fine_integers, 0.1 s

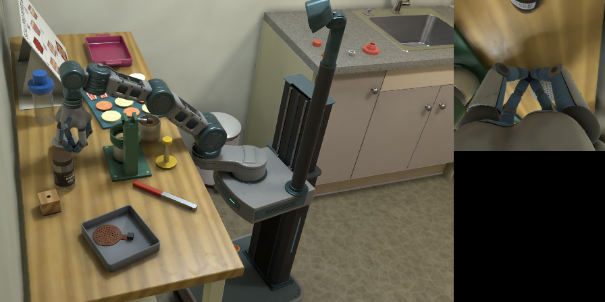R 675 -139 1119, 4 0 -100, 25 -97 1, 12, tips 0 -16 156, 16 0 157, 0 14 157, -16 0 157. Base. Camera 1007 1230 2173, -45 -66 -60, -86 49 11
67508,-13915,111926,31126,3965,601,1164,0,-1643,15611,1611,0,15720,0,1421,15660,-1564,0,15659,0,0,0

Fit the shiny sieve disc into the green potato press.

64722,-13576,114814,30666,6526,432,0,0,357,14411,-1689,0,13420,0,-1679,13460,1536,0,13459,-4,0,0
